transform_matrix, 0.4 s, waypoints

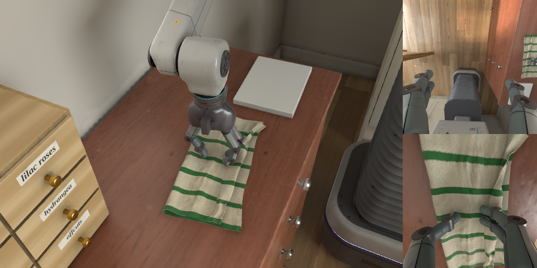R 566 -480 19, -1 5 -100, -17 98 5, 34, tips 0 -26 145, 12 25 147, -12 25 147. L 564 -35 358, 0 0 -100, 0 -100 0, 126, tips 0 75 145, 12 -74 147, -12 -74 147. Camera 1054 -234 634, -61 -35 -71, -45 89 -4
right matrix: -0.985 -0.174 -0.009 0.566 -0.174 0.983 0.052 -0.480 0.000 0.053 -0.999 0.019; gripper: 0.034; thumb: 0.000 -0.026 0.145; index: 0.012 0.025 0.147; middle: -0.012 0.025 0.147
left matrix: 1.000 0.002 -0.002 0.564 0.002 -1.000 0.002 -0.035 -0.002 -0.002 -1.000 0.358; gripper: 0.126; thumb: 0.000 0.075 0.145; index: 0.012 -0.074 0.147; middle: -0.012 -0.074 0.147

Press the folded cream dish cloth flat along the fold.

right matrix: -0.985 -0.174 -0.010 0.565 -0.175 0.983 0.052 -0.475 0.001 0.053 -0.999 0.018; gripper: 0.048; thumb: 0.000 -0.034 0.145; index: 0.012 0.031 0.147; middle: -0.012 0.030 0.147
left matrix: 1.000 0.002 -0.002 0.564 0.002 -1.000 0.001 -0.035 -0.002 -0.001 -1.000 0.358
